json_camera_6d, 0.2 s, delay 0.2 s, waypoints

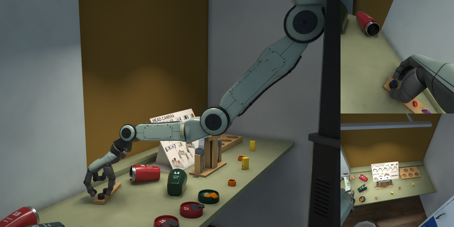R -273 307 1297, 1 99 16, -100 0 6, 39, tips 19 27 148, 30 86 150, 8 85 150, -13 48 80. Base. Camera 1327, -1 -99 -16
{"arm": {"position": [-0.273, 0.307, 1.297], "rotation": [-0.063, 0.155, -0.986, -0.998, 0.001, 0.064], "gripper": 0.039, "thumb": [0.019, 0.027, 0.148], "index": [0.030, 0.086, 0.150], "middle": [0.008, 0.085, 0.150], "ring": [-0.013, 0.048, 0.080]}, "base": [0.000, 0.000, 0.000]}

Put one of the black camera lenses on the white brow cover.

{"arm": {"position": [-0.273, 0.315, 1.298], "rotation": [-0.070, 0.156, -0.985, -0.998, -0.003, 0.070], "gripper": 0.027, "thumb": [0.019, 0.032, 0.148], "index": [0.030, 0.078, 0.150], "middle": [0.008, 0.078, 0.150], "ring": [-0.013, 0.048, 0.079]}, "base": [0.000, 0.000, 0.000]}
